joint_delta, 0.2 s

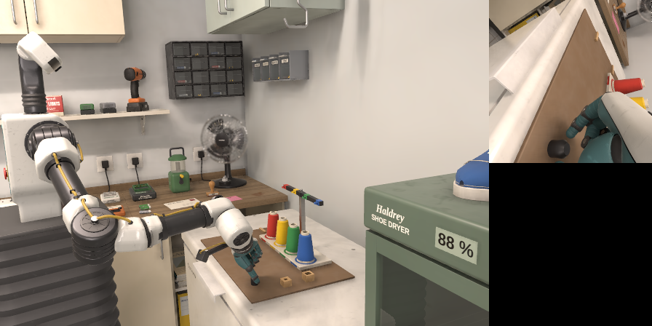R joints 3 59 92 91 -61 -87, 454 -455 25, 41 -12 -91, 29 96 1, 18, tips 15 24 124, 15 70 125, 6 43 74, -10 41 66, -21 39 59. Torso joints 381. Base. Camera -88 -1364 545, 49 85 -19, 86 -51 -4

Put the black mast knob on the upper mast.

R501490493493499493492t500504500i500495500m500500501r500499500l500499500 B500500500
